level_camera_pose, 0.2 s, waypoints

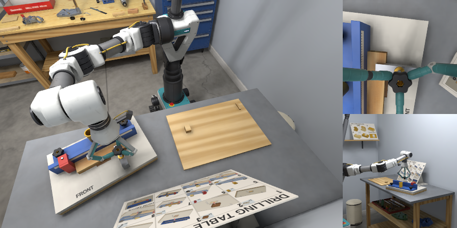R -200 563 248, 0 100 -1, 13 -1 -99, 29, tips 0 -20 167, 19 10 167, -19 11 167. Base. Camera 654, -2 79 61, 100 2 0
R450641312500600499513499401029t500500500i500500500m500500500 B500500500

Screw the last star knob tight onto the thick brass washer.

R449642312500600502512502401014t500505498i492496497m507496497
